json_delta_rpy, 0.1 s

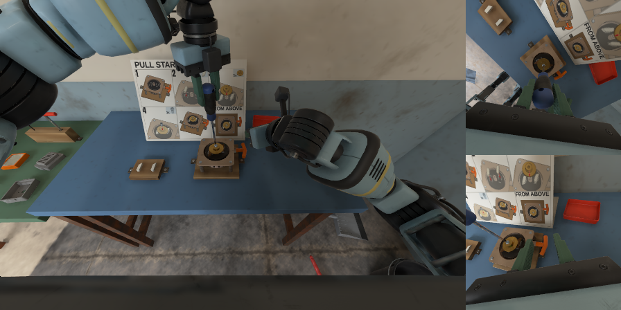R 560 -69 156, 73 29 -62, 36 -93 0, 40. L 569 61 264, 0 -1 -100, 64 -77 1, 33. Base. Head 0 50. Camera 203 0 472, 64 0 -76, 0 -100 0

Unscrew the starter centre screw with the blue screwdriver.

{"left": {"position": {"x": 0.7, "y": -0.5, "z": 0.6}, "rotation": {"roll": 0.0, "pitch": -0.2, "yaw": -11.9}, "grip": 0.22}}
